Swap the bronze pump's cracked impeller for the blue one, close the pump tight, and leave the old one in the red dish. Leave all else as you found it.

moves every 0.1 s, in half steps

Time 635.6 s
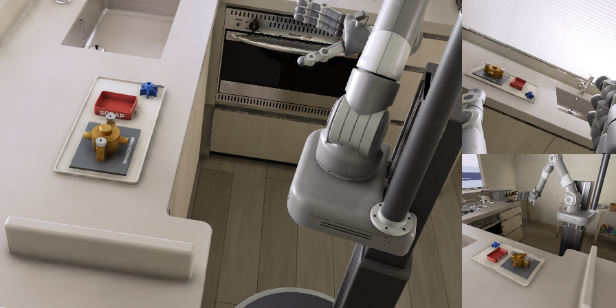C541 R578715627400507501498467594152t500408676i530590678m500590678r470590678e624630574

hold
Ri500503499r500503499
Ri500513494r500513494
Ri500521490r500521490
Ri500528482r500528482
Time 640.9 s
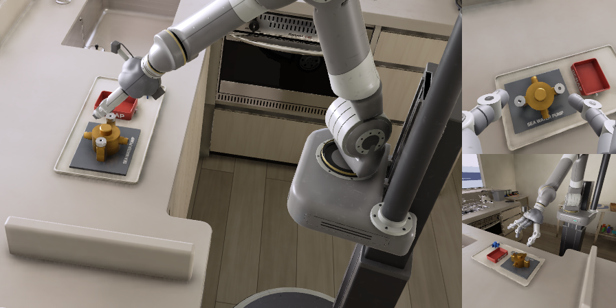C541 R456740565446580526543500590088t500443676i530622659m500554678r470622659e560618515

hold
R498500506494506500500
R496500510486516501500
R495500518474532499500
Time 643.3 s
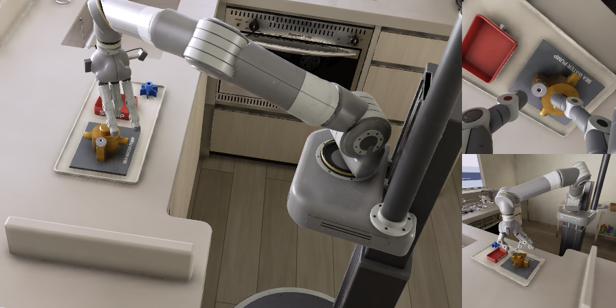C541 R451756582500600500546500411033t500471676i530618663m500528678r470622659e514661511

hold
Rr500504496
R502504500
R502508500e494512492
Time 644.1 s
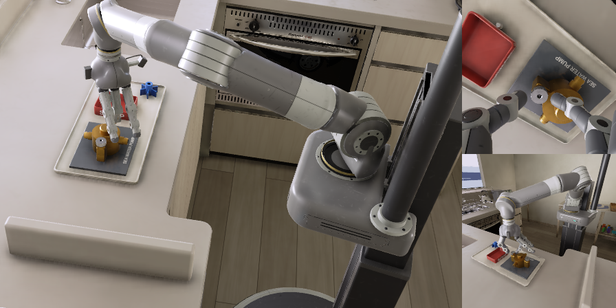C541 R451762582500600500546500411034t500470676i530619662m500528678r470622659e511666509

R500518500
R500512500
R500506500
hold
hold
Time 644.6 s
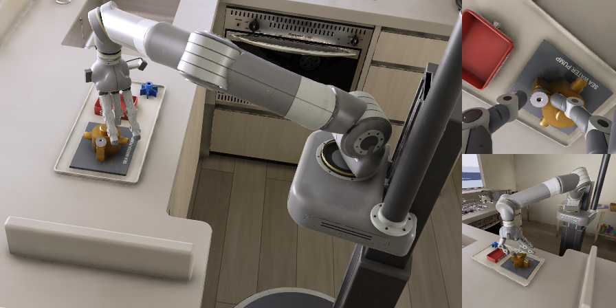C541 R451764582500600500546500411034t500470676i530619662m500527677r470622659e511667509

R500500500t500505500m500493501r500503497
R500496500m500491501
Rt500505500m500495500
Rt500505500m500499500r500503497
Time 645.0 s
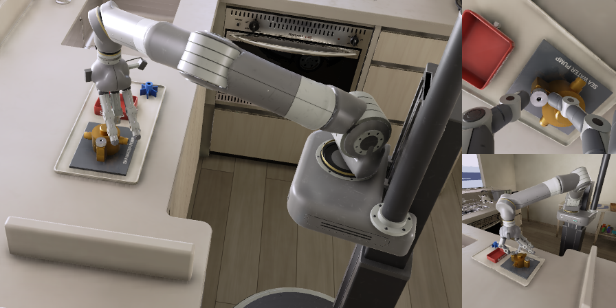C541 R451764582500600500546500411024t500475676i530619662m500522679r470621660e511667509

Rt500505500
Rt500506498i500505495m500489496r500503497
R500498500500492500500t500517493i500502498m500470487r500500499
R500498500500452500500t500527486i500498501m500454475r500497503
R500498502500412500500t500529485i500495504m500454473r500494505
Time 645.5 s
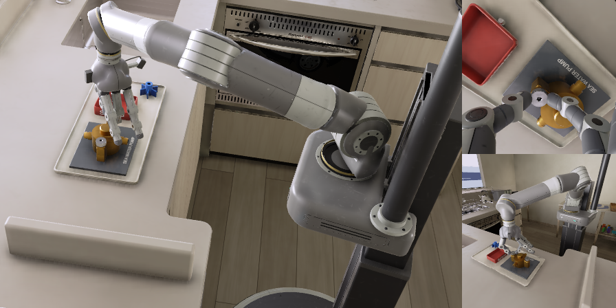C541 R451764582500600500560500420019t500478675i530617664m500520678r470618663e511665510

R500496502500394500500t500528486i500495504m500456475r500494505
R500496502500390502500t500527487i500496503m500457476r500493505
R500496502500390502500t500526488m500457477r500494504
R500496502500390500500i500498502m500458477r500496503
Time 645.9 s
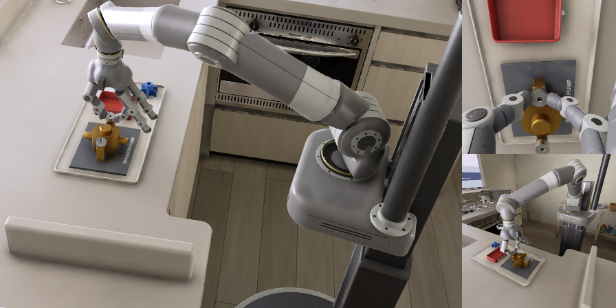C541 R451764582500600500600500491018t500479675i530610669m500520677r470610669e515657517

R500496502500390500500r500495503
R500496502500390502500t500525489i500498501m500458478
R500496502500392502500r500498501
R498496502500392502500m500459478r500497501
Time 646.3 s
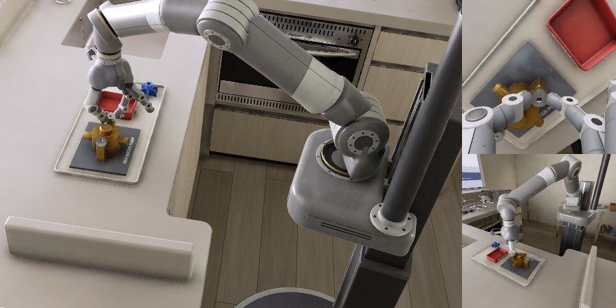C541 R451764582500600500573500568018t500478675i530605672m500520678r470606671e519651525

R498496502500390500500r500496502
R498496500500390500500t500524489m500461479
R498498500498390500500m500461480r500494503
R498496500498390502500m500462480
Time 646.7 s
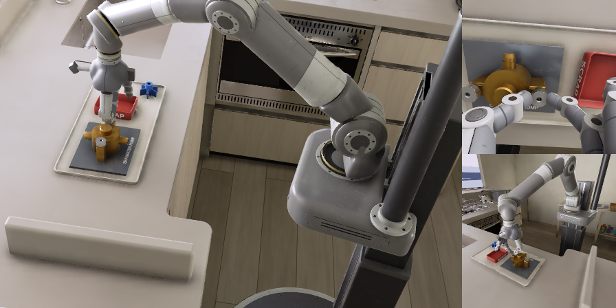C541 R451764582501600500496500600018t500478675i530603673m500520678r470602673e523648533

R498496500498392502500
R498498500500392500500t500523490m500462481r500497501
R498496500500390500500r500497501
R498496500500390500500
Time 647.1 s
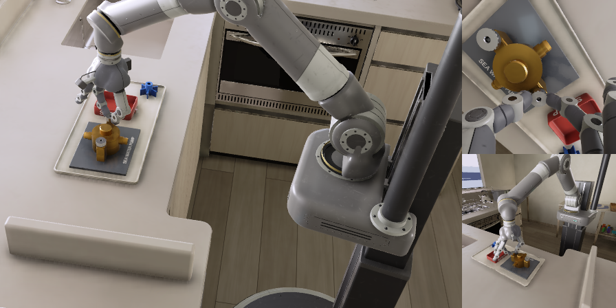C541 R451764582500600500423500563018t500478675i530603673m500519678r470596676e526645541

R498498500500392500500
R500498500500390500500t500523490m500465482r500499500
R500496498498390500500t500522490m500466483
R500496498498392500500t500517493i500504498m500474488
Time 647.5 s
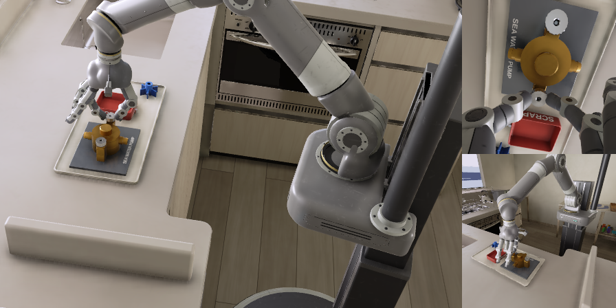C541 R451764582500600500401500484018t500478675i530603673m500519678r470595676e530645549

R500498500500396500500t500506498i500501499m500491497
R500496500500404500500t500499500i500499500m500501500r500501500
R500498500500438500500t500498500i500499501m500502500
R500500500500482500500t500497500i500496503m500502500
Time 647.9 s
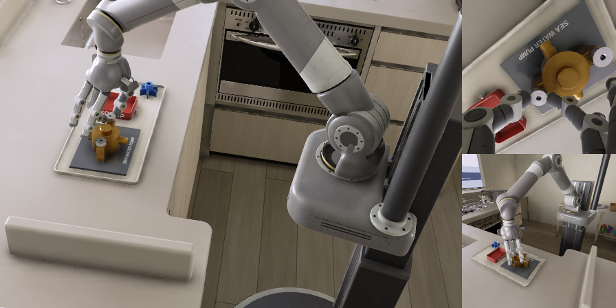C541 R451763582500600500433500426023t500476676i530603673m500522678r470596676e532645554

R500500498500540498500t500496500m500503500
R500502498500588498500i500502499m500503500r500503498
R502502500500606500500t500498500
R502500500500608500500i500509495r500515492e487496462
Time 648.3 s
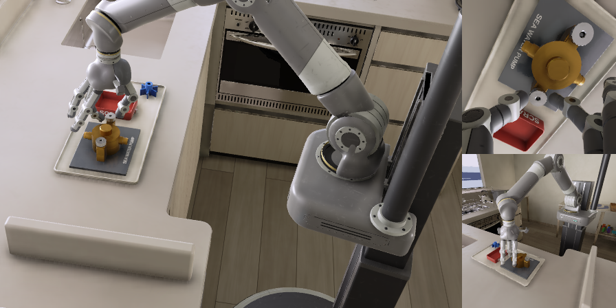C541 R450764582500600500408500460029t500472676i530601675m500524678r470597675e530645550

R502492500500610500500i500512492r500517490
R500488498500608500500i500516488r500521487
R500488500500608500500i500512491r500514490
R500488502500608500500m500501500r500511492
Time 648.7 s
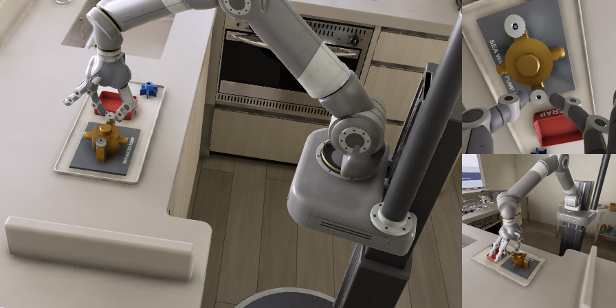C541 R451761582500600500414500552030t500472676i530615665m500525678r470619662e527644542

R500494500500608500500i500505496
R500498498500608500500i500505496r500505496
R500500500500608500500i500505496
R500500500500608500500i500505496
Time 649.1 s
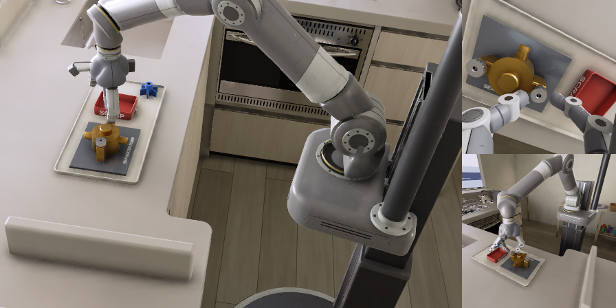C541 R451761582500600500481500598031t500472676i530620662m500526678r470623658e524646535

R500500500500608500500i500505495
R500500500500608500500
R500502500500608500500i500504496
R500502500500608500500
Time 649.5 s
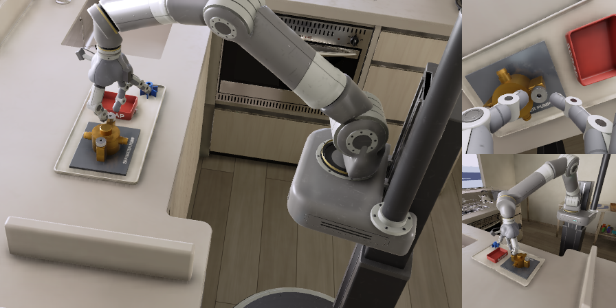C541 R451761582500600500561500579031t500472676i530620661m500526678r470625657e521649527

R502506500500608500500
R500508500500606500500
R500512500500606498500
R500514500500608498500i500505496
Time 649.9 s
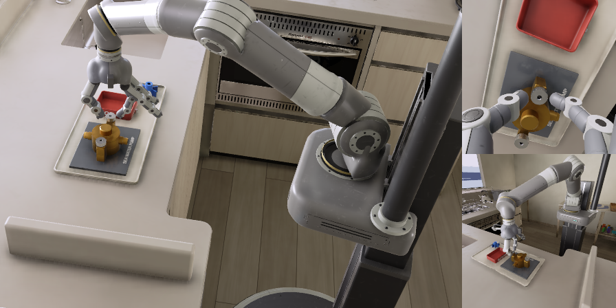C541 R451762582500600500600500508031t500472676i530621660m500526678r470625657e517654520

R500510500500608500500e478540459
R500504500500608500500e483538461
R500500500500608500500i500501499
R500500500500600500500t500504500m500495500
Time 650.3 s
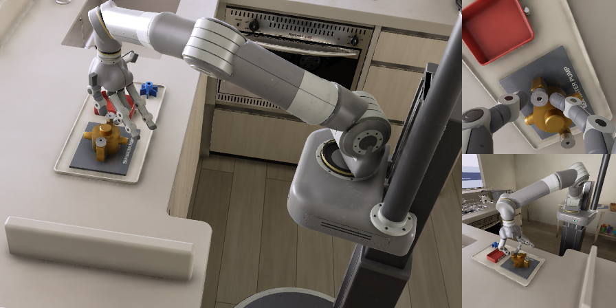C541 R451763582500600500572500431031t500472676i530625656m500526678r470625657e512663512

R500500500500566500500t500505500m500494500
R502500500500530500500
R502500500500510500500t500505500m500495499
Rt500506498i500498501m500489496r500499501
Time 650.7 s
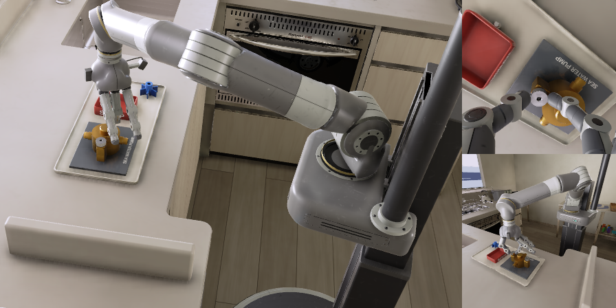C541 R451763582499600500546500411023t500476676i530625656m500522679r470625657e511666509

Rt500517493i500495504m500472487r500496504
Rt500527487i500493506m500458477r500493506
R500500502500492500500i500492506m500460478r500491507
R500498502500452500500t500526488i500492506m500460479r500490508
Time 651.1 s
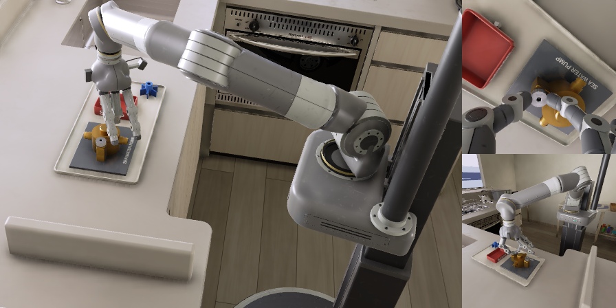C541 R451764582500600500548500412018t500478675i530619662m500520677r470617664e511666509

R500498500500410500500i500492506r500493505
R500498500500394500500t500526488i500492505m500459478r500496502
R500498500500390500500i500492505r500498501
R500498502500390502500i500492505r500496502
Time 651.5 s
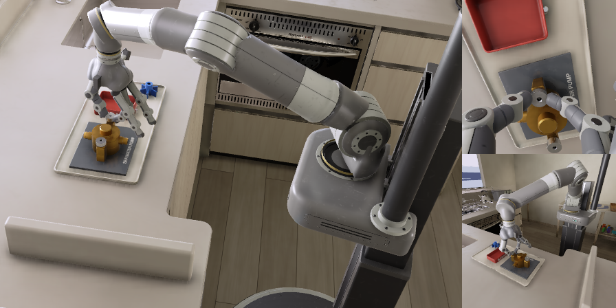C541 R451764582501600500595499470018t500478675i530609669m500520677r470608670e514659516

R500498502500390502500i500492505r500493504
R500498500500390500500i500492505
R500498500500392500500i500491504r500493504
R500498502500392502500
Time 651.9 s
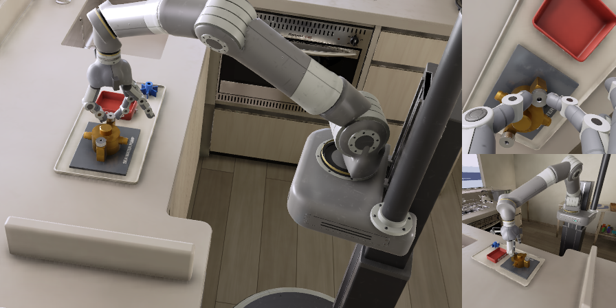C541 R451764582501600500586499552018t500478675i530600674m500520677r470602673e518652524

R500498502500390502500i500495502r500496502
R498498502500390500500
R498498500500392500500
R498498500498392502500r500498501
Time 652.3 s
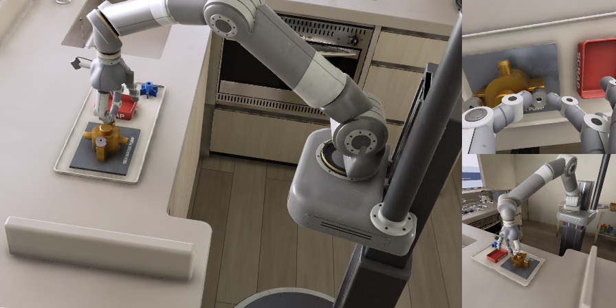C541 R451764582501600501518499598018t500478675i530595676m500520677r470598675e522648531

R498498500498390500500
R498498500500390500500
R498498500500390500500
R498498500498390500500
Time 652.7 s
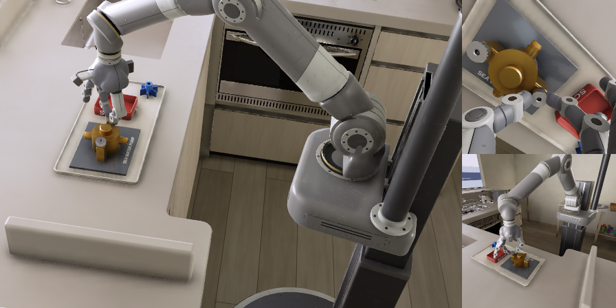C541 R451764582500600501437500578018t500478675i530595676m500520677r470597676e525646539

R498498500498392500500
R498498500500392500500m500460479r500499500
R498498500500390500500
R498498500500390500500
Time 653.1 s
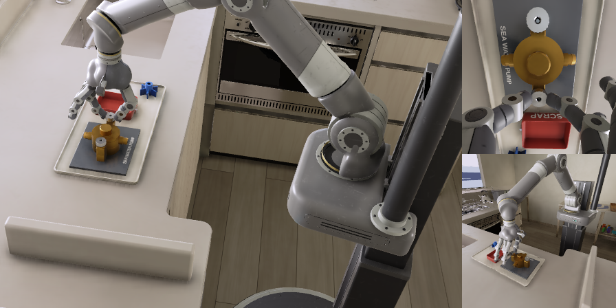C541 R451764582500600501400500505018t500478675i530595676m500520677r470596676e529645547

R500498500500392500500t500520492m500469486r500499500
R500498500500396500500t500507498m500489497r500500501
R500498500500404498500t500499500m500501500r500501500
R500498500500438498500t500498500m500502500
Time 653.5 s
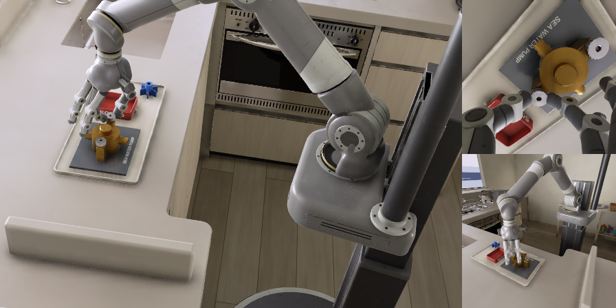C541 R451763582500600501427500432021t500477676i530595676m500521678r470597676e532644553

R500500500498482500500t500497499m500502499
R500502498498540500500t500497499m500502499
R500502498500588498500
R500502498500608498500t500499500i500502499m500502500r500501499
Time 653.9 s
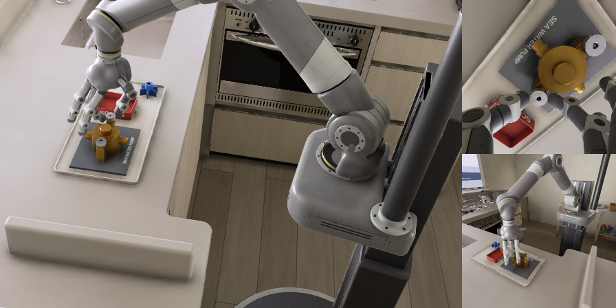C541 R451763582500600500413500451026t500474675i530595676m500524678r470597676e531645552

R502500498500610500500i500514493m500502500r500513492
R502494500500608500500t500499501i500515492r500515491e489498460
R500488500500608500500i500516491r500516490
R500486500500608500500i500515490r500513491
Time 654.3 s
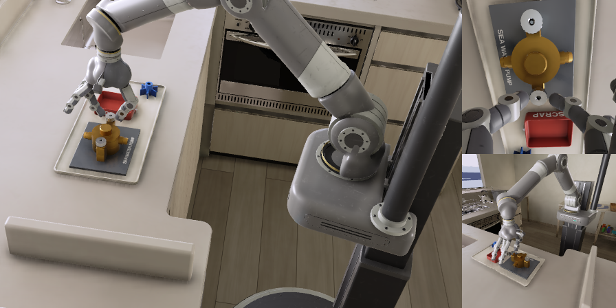C541 R451762582500600500405500532029t500473675i530609669m500525678r470610668e528645544

R502488500500608500500i500513491r500512492
R502494500500608500500i500510492r500510493
R500498500500608500500i500506495r500507494
R498500500500608500500i500503497
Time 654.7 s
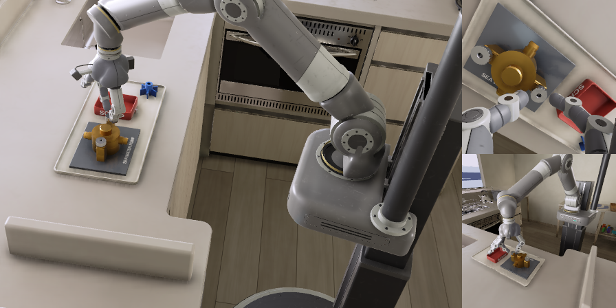C541 R451761582500600500461500592030t500472676i530621660m500525678r470623659e525645537

R500500500500608500500i500505496r500502498
R500500500500608500500r500503497
R500500500500608500500i500503497r500503497
R500502500500608500500r500505496
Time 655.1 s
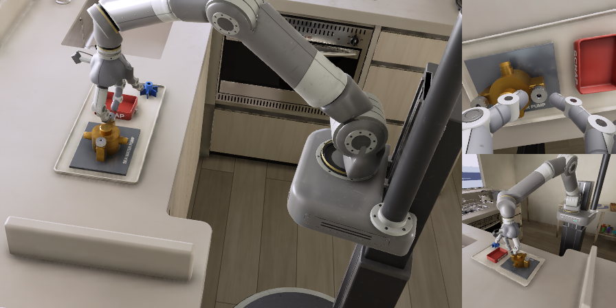C541 R451761582500600500543500590030t500472676i530625657m500525678r470620661e522648529

R500502500500608500500
R502506500500608498500r500505496
R500510500500608500500r500504496
R500512500500606500500r500502498
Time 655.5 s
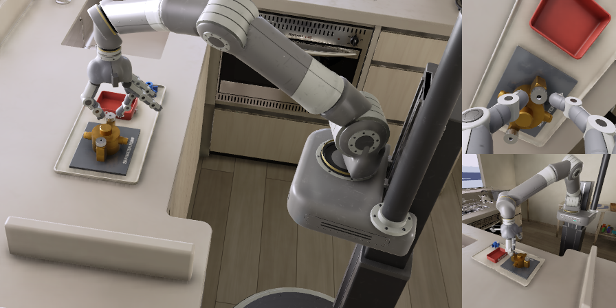C541 R451762582500600500596500528030t500472676i530625657m500525678r470624658e518653522

R500512500500606500500
R500508500500608500500
R500504500500608498500
R500502500500608498500
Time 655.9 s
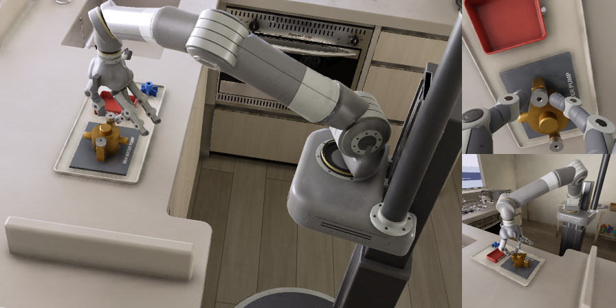C541 R451763582500600500585500447030t500472676i530625657m500525678r470625657e514660514

R500502500500600500500t500504500m500497500
R502500500502568500500t500505500m500496500
R502500500500530500500
R500500502500508500500t500505500m500496500
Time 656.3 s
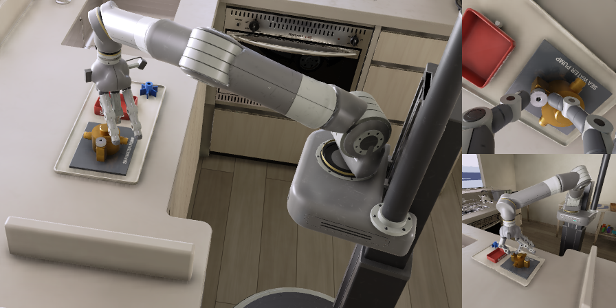C541 R451764582500600500547500412024t500475676i530625657m500523678r470625657e511665510

R500500502t500499500m500496500
Rt500511496i500497503m500483494r500497503
Rt500522490i500493506m500465483r500493506
R500500502500492500500t500532484m500454473
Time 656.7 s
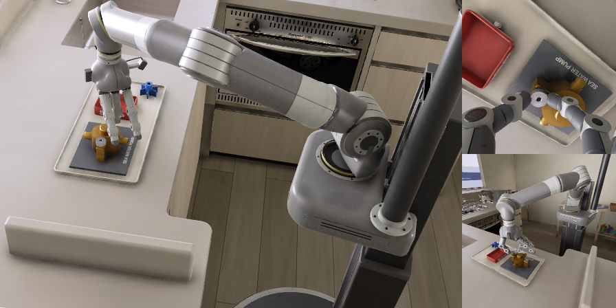C541 R451764582500600500546500411020t500477675i530623659m500520677r470623659e511665510

R500500502500454500500i500492506m500456474r500492506
R500498500500412500500t500531485i500492506m500455473r500492506
R500498500500392500500i500492506r500492506
R500498500500390500500i500492505r500492505
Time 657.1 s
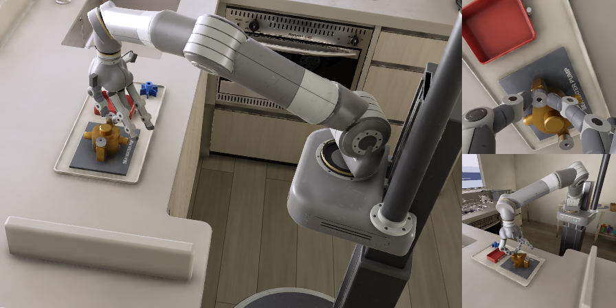C541 R451764582500600500587500450018t500479675i530613666m500520677r470613666e514660515

R500498500500390500500i500492505m500454473r500492505
R500498500500390502500i500492505r500492505
R500498502500390502500i500492505r500492505
R500498502500392500500i500492505r500492504
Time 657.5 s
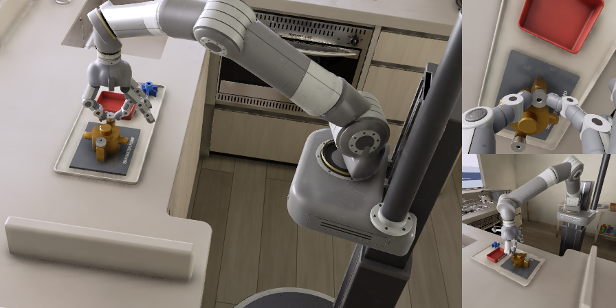C541 R451764582500600500594500533018t500479675i530604672m500520677r470604672e518653522

R500498500500392500500
R500498500500390502500
R500498502498390502500r500496502
R500496502498390500500
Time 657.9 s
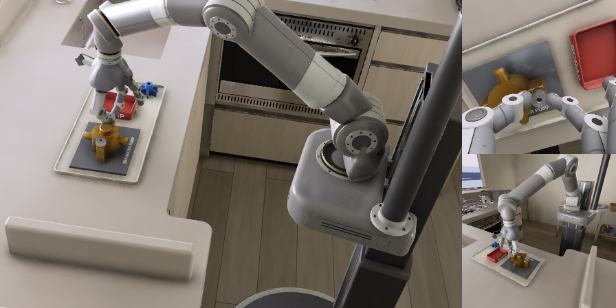C541 R451764582500600500538500593018t500479675i530599675m500520677r470598675e522649531

R498498500500392500500
R498498500500392500500
R498496500500390500500e513490530
R498498500498390500500
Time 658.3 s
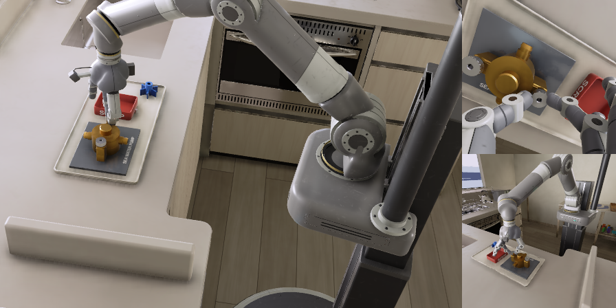C541 R451764582500600501456500590018t500478675i530598675m500520677r470595676e525646538

R498498500498392500500
R498496500498390500500
R498496500500390500500
R498498500500392500500m500455474
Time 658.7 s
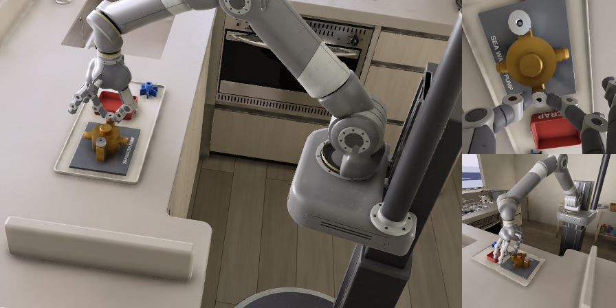C541 R451764582500600500403500526018t500478675i530598675m500520677r470595676e528645545

R500498500500392500500
R500496500498390500500t500523490m500465482
R500496500498394500500t500508497m500487495
R500498500500406500500t500499500m500501500
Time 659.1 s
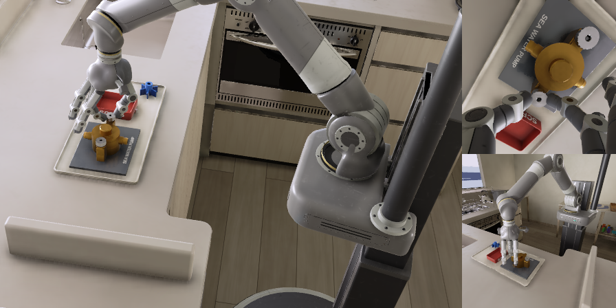C541 R451764582500600500416500446019t500478675i530598675m500520677r470595676e531644553

R500498500500440500500t500498500m500502500
R500498500500482500500t500497500m500503500
R500500498500540498500
R500502498500588498500
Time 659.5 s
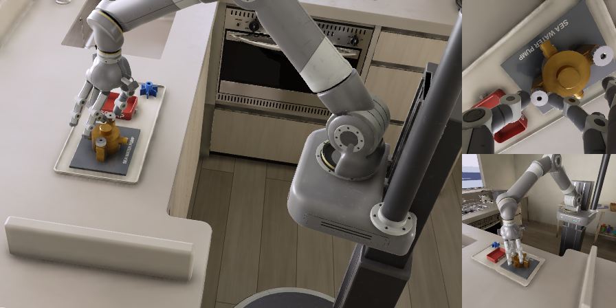C541 R451763582500600500424500435025t500475675i530598675m500523678r470595676e531645553

R500502498500606500500
R502500500500608500500
R502494500500608500500
R500488500500610500500i500503498r500504498
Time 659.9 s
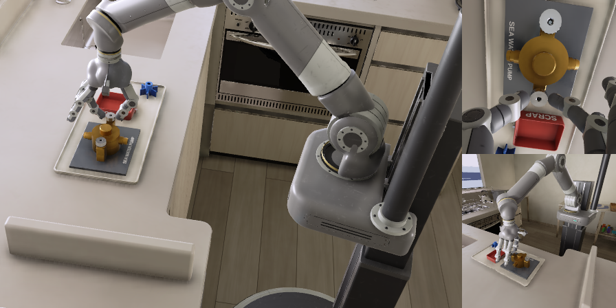C541 R451763582500600500401500512026t500474675i530598675m500524677r470595676e529644547

R500486500500608500500t500499500i500514491m500501500r500516491
R500488500500608500500t500498500i500520487m500502500r500520488e489500460
R500494500500608500500i500519487r500520487
R500498498500608500500i500514490r500515489
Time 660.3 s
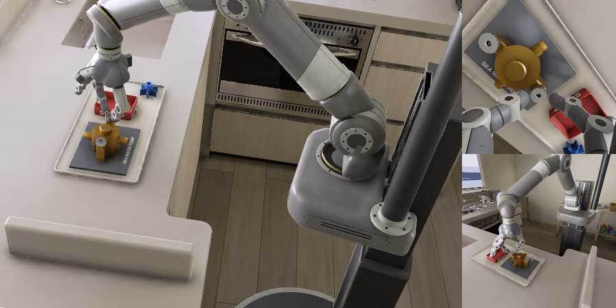C541 R451761582500600500443500582029t500473675i530616664m500525677r470613666e526645539

R500500500500608500500i500508493r500511492
R502500500500608500500i500505496m500501501r500507494
R500500500500608500500
R500500500500608500500
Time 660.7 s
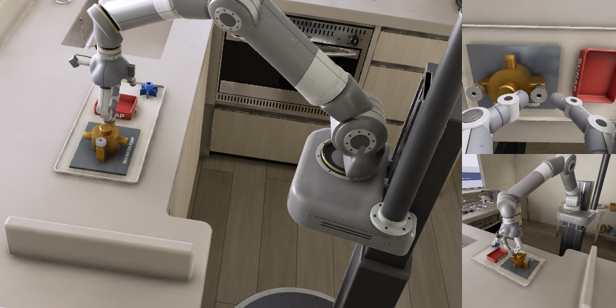C541 R451760582500600500523500597031t500472675i530624657m500526678r470623658e523647531

R500502500500608500500r500501499
R500502500500608500500
R500506500500608500500
R500510500500606500500i500500499
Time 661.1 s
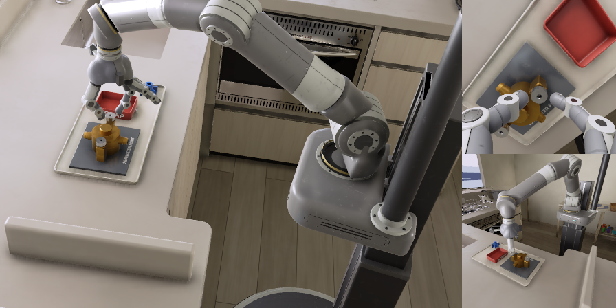C541 R451761582500600500588500547031t500472675i530624657m500527678r470624657e519651524

R500512500500606498500
R500512500500608498500i500501499
R500510500500608500500i500505496
R502504500500608500500i500505496
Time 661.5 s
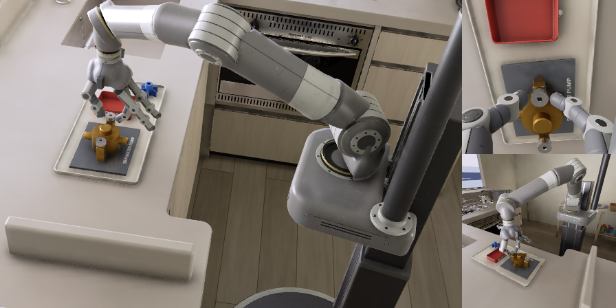C541 R451764582500600500594500466031t500472675i530622659m500527678r470624657e515658516

R502500500500608500500i500503497
R500500500500602500500t500503501m500495500
R500502500500566498500t500504501m500494500
R500500500500530498500
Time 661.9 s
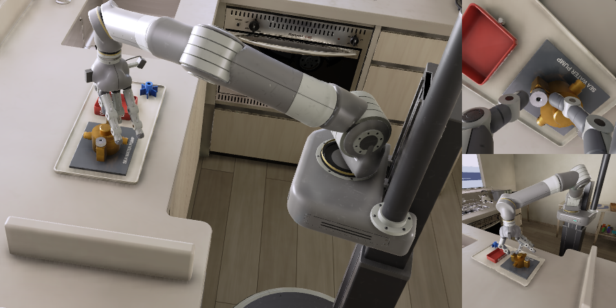C541 R451764582500600500550500413026t500474676i530622659m500523679r470624657e512665510

R500500502t500505500m500495500
Rt500506498i500502498m500490497r500499501
Rt500517493i500499501m500473488r500495504
Rt500527487i500495504m500459477r500493506
